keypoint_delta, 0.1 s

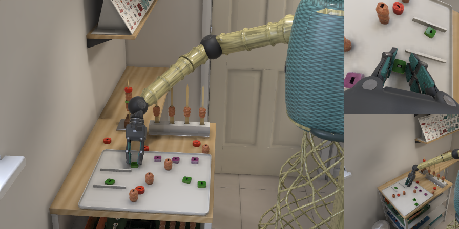R -162 1013 1687, -5 79 -61, -100 0 9, 33. Base. Camera 1049, 0 43 90, 100 0 0

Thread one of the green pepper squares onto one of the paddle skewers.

R503486504489501501509500499
